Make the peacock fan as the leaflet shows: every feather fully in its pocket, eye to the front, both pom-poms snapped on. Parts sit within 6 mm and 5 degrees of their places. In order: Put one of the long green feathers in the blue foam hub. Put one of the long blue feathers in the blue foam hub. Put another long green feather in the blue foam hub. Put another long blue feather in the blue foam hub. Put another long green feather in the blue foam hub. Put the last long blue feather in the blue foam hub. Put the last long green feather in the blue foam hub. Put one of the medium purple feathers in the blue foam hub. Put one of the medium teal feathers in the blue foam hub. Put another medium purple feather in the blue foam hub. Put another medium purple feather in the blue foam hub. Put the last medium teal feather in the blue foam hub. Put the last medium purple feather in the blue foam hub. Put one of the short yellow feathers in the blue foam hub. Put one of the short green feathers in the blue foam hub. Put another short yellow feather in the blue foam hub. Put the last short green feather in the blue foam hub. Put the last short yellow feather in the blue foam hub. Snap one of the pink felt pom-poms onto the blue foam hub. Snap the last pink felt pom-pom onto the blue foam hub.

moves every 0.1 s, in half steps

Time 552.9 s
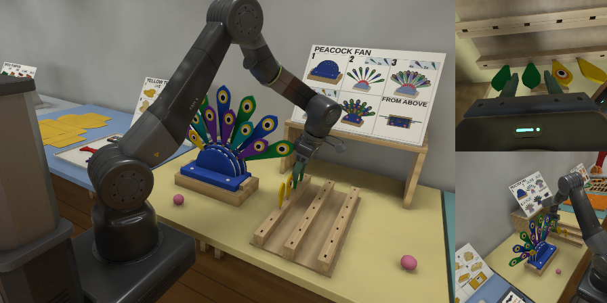C523 R558613468480597512448500415054e502498436

R498498501500502500497
hold
hold
hold
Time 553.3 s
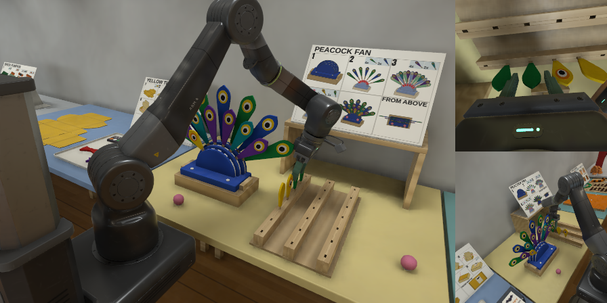C523 R558613468480597512447500415051e502498436

hold
R497498499500500500497
hold
R497498499500500500497
